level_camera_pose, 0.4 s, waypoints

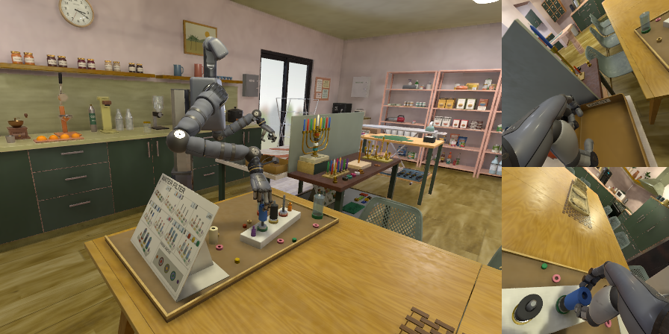R 68 448 1019, 1 100 -1, 34 -2 -94, 28, tips 14 24 124, 24 66 125, 6 68 125, -10 42 56, -22 42 51. L 137 343 1908, 0 100 0, -92 0 38, 28, tips 16 -17 107, 16 -77 108, 6 -44 74, -10 -41 66, -21 -39 59. Base. Camera 1361, 1 27 96, 100 -3 0
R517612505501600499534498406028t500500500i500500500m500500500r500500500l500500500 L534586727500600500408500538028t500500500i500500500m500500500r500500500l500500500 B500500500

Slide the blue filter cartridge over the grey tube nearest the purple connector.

R517618505501600499534498406014t501509498i499495499m500494498 Li500501500r500500499
